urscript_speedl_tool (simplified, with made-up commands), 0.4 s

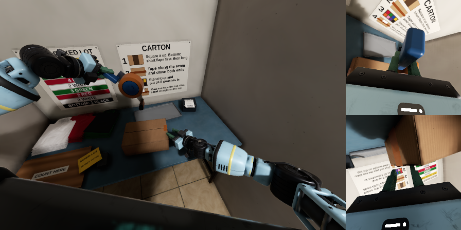R -10 533 448, -66 27 70, -72 0 -69, 36. L -286 202 508, 38 47 79, 74 -67 5, 22. Base. Head 9 41. Camera 649, 0 66 75, 100 0 0

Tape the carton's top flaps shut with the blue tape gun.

right: speedl(in_tool([0.028, -0.120, -0.096, 0.01, 0.01, 0.02]), a=5)
right: rq_move(172)
left: speedl(in_tool([0.000, 0.000, 0.000, 0.00, 0.00, 0.00]), a=5)
left: rq_move(255)
set_base([0.000, 0.000, 0.000])
set_head([0.00, 0.00])
